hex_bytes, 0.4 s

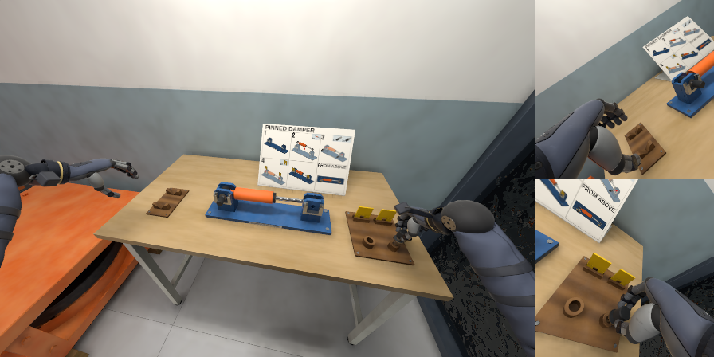R 429 480 347, 0 100 0, 34 0 94, 18, tips 15 30 124, 24 63 125, 6 63 125, -10 40 64, -21 39 58. L -466 367 453, 25 93 25, -36 34 -87, 62, tips 15 -9 124, 21 -86 125, 4 -85 125, -13 -86 121, -27 -88 109. Head 1 37. Camera 570, 0 60 80, 100 0 0

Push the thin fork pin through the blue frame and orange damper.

80A7FF66D800800800FA98018167FB7FC7DC7ED8007D87EA8008077EB8068037DF8008008008008008005B1800800800800800800800800800800800800800800800800800
